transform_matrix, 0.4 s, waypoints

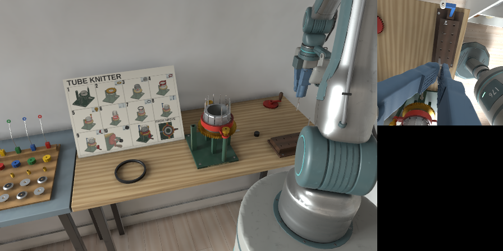R 491 -93 228, -1 0 -100, -99 -13 1, 4. Base. Camera -370 258 727, 80 4 -60, 3 -100 -3
matrix: 0.133 -0.991 -0.010 0.491 -0.991 -0.133 -0.001 -0.093 0.000 0.010 -1.000 0.228; gripper: 0.004
base: 0.000 0.000 0.000

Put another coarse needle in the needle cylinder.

matrix: -0.304 -0.953 -0.007 0.478 -0.952 0.304 0.018 0.015 -0.015 0.012 -1.000 0.264; gripper: 0.000
